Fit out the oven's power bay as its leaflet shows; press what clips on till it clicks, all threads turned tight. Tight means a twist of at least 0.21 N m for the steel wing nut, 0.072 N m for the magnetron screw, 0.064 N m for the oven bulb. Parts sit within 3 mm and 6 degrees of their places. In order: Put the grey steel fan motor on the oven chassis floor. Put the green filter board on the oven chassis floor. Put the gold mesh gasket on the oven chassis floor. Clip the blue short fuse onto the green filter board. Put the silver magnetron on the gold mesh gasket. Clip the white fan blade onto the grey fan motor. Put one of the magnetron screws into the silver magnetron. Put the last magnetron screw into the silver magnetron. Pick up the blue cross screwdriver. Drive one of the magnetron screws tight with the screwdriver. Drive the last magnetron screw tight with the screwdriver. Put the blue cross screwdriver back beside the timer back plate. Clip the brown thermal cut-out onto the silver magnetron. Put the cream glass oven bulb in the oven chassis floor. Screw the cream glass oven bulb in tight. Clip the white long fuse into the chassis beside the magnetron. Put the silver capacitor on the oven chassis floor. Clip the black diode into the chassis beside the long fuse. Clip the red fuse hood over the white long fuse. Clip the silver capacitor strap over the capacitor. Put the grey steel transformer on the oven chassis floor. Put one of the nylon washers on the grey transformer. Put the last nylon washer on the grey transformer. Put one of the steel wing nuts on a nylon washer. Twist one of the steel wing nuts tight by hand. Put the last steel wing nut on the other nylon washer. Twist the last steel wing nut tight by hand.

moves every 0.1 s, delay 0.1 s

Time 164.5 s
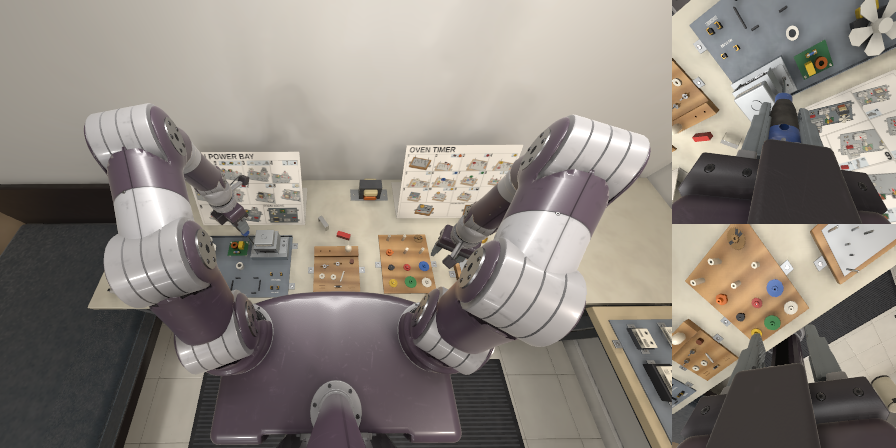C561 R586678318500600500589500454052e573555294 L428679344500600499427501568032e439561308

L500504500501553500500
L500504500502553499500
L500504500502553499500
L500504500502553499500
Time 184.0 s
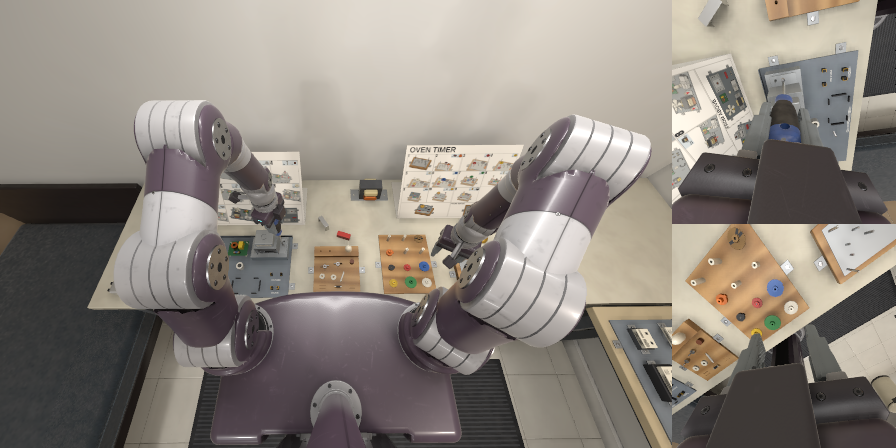C561 R586678317500600500589500454052e574555293 L457677343500600499475499403032e457557306

L499500501500444500500
L499500501500444500500
L499500501500444500500
L498500501500444500500
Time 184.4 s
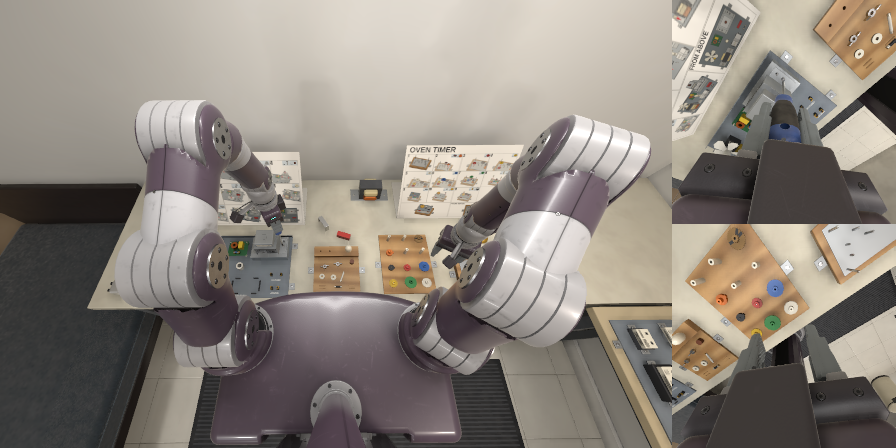C561 R586678317500600500589500454052e574555293 L457677344500600499556499417032e456558306

L497500501500444500500
L497499500500444500500
L497499499500444500500
L497500498500444500500
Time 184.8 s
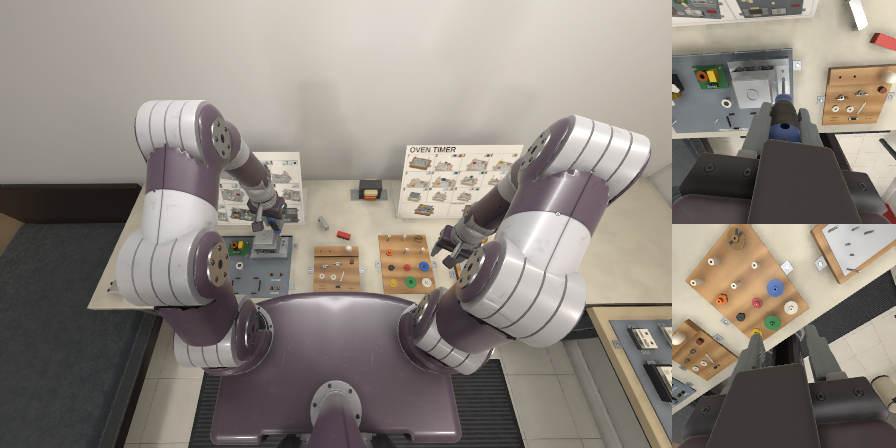C561 R586678317500600500589500454052e574555293 L456677345500600499600500498032e456558307

L498500498500444501500
L498500497500444501500
L497500496501444500500
L497500495501444500500
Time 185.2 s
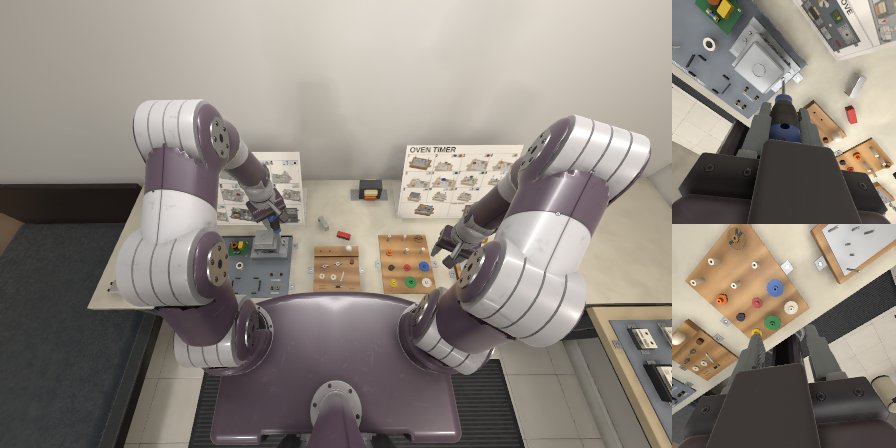C561 R586678317500600500589500454052e574555293 L455677345500600499575501566032e456558307

L497500496500444500500
L498500496500444500500
L499500496500444500500
L500499496500446500500
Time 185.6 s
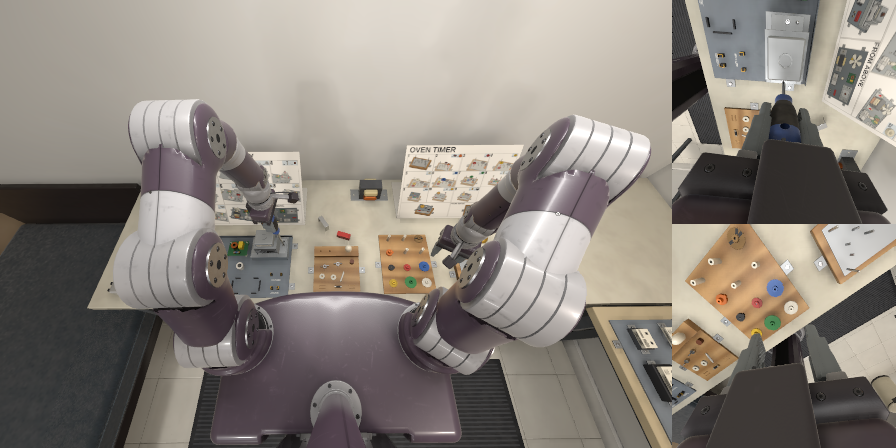C561 R586678317500600500589500454052e574555293 L454677344500600499500501600032e455557306

L500499496500455500500
L500500497500466500500
L499501498500481500500
hold
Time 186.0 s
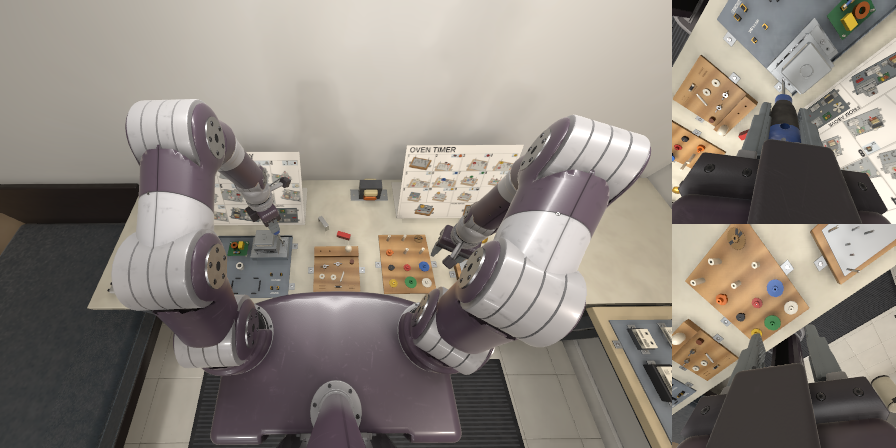C561 R586678317500600500589500454052e574555293 L454676343501600499437501578032e455557306

L500500498
L502500498500500501500
hold
hold
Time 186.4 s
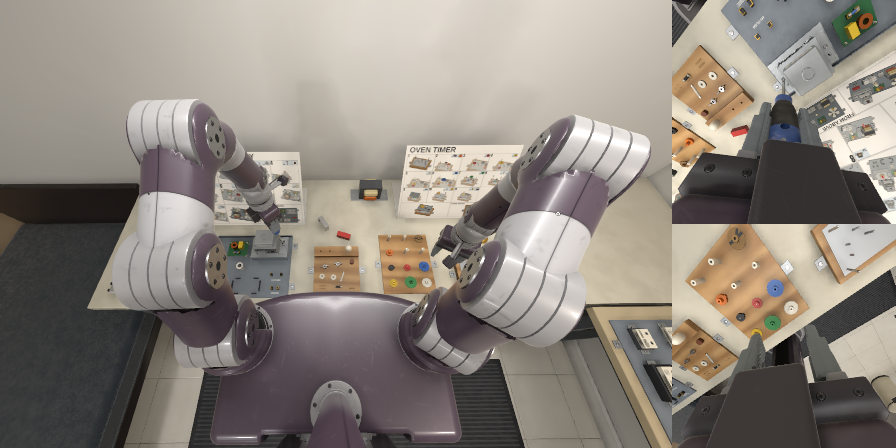C561 R586678317500600500589500454052e574555293 L454677343500600499433501574032e455557306

L498502496501498499500
L497504496
L499506497500498500500
L499507498500501500500
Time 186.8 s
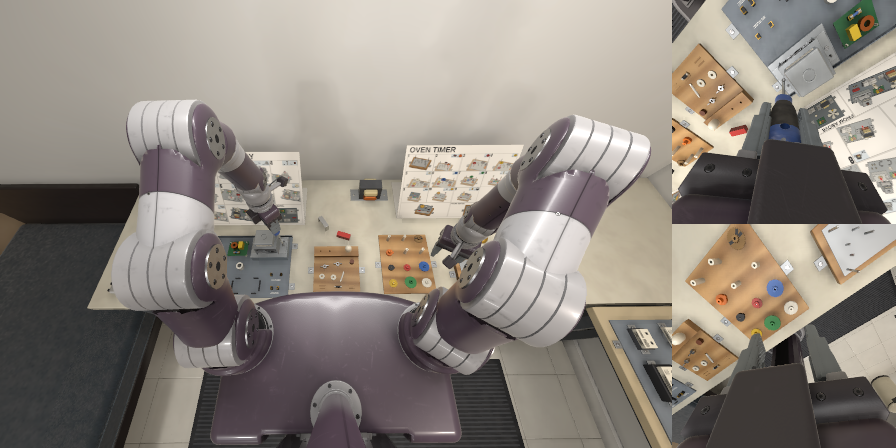C561 R586678317500600500589500454052e574555293 L454677342500600500431501573032e455557306

L500506499500513500500
L499503500500527500500
L499503501500541500500
L500503501500551500500
